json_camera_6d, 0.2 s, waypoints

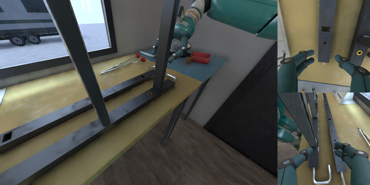R 96 -144 362, -60 80 11, -62 -54 57, 58, tips 0 -38 146, 12 37 147, -12 37 146. L -546 200 53, -10 75 65, 65 54 -53, 53, tips 0 38 145, 12 -32 146, -12 -32 146. Base. Head -40 40. Camera 253, 0 -77 -64
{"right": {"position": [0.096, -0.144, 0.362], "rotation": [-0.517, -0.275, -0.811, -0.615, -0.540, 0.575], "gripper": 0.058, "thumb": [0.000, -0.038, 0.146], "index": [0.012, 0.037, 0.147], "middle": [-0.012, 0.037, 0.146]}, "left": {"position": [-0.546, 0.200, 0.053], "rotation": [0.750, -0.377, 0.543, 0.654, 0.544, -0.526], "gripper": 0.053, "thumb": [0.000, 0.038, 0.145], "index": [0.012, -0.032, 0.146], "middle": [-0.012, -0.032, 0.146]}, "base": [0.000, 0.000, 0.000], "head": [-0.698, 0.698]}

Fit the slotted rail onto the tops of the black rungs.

{"right": {"position": [0.091, -0.144, 0.373], "rotation": [-0.596, -0.141, -0.790, -0.620, -0.544, 0.565], "gripper": 0.058, "thumb": [0.000, -0.037, 0.146], "index": [0.012, 0.037, 0.147], "middle": [-0.012, 0.037, 0.146]}, "left": {"position": [-0.546, 0.200, 0.053], "rotation": [0.750, -0.377, 0.543, 0.654, 0.544, -0.526], "gripper": 0.040, "thumb": [0.000, 0.032, 0.145], "index": [0.012, -0.032, 0.146], "middle": [-0.012, -0.032, 0.146]}, "base": [0.000, 0.000, 0.000], "head": [-0.698, 0.698]}
